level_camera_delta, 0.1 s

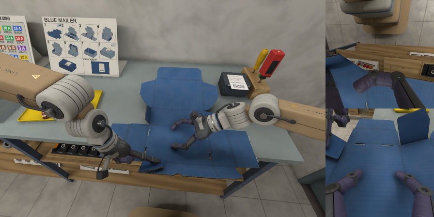R 43 476 295, -80 59 5, 6 0 100, 65, tips 0 -42 146, 0 39 147. L -110 486 190, 26 97 -2, -96 26 6, 61, tips 0 -24 95, 0 -102 130. Base. Head 6 47. Camera 1342, 0 73 68, 100 0 0

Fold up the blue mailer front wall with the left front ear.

R501507496499500499501t500495501i500496500 L475483516500500500501t500500501i500496496 B500500500 E500500
